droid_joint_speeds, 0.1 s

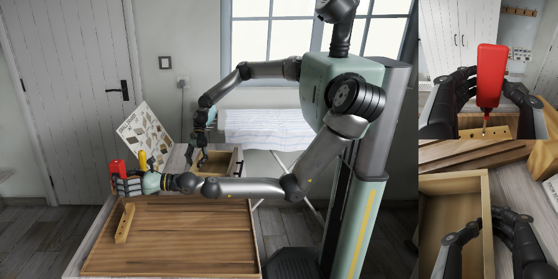R joints 81 47 -107 90 -34 19 148, 577 -130 59, 9 64 -76, 98 -19 -4, 9, tips 0 -15 144, 23 12 146, 0 11 146, -23 11 146. L joints 20 -6 6 81 -9 -9 85, 810 203 196, 100 -8 3, -8 -100 1, 35, tips 0 28 145, 23 -25 147, 0 -25 146, -23 -25 145. Torso joints 757. Base. Camera 483 1022 725, 2 -91 -42, -100 -2 -2

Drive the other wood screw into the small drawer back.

[0.00, 0.00, 0.00, 0.00, 0.00, 0.00, 0.00, 1.00, 0.000, 0.000, 0.000, 0.000, 0.000, 0.000, 0.000, 0.000, 0.000, 0.000, 0.000, 0.000, 0.00, 0.00, 0.00, 0.00, 0.00, 0.00, 0.00, 0.84, 0.000, 0.000, 0.000, 0.000, 0.000, 0.000, 0.000, 0.000, 0.000, 0.000, 0.000, 0.000, 0.000, 0.000, 0.000, 0.00]
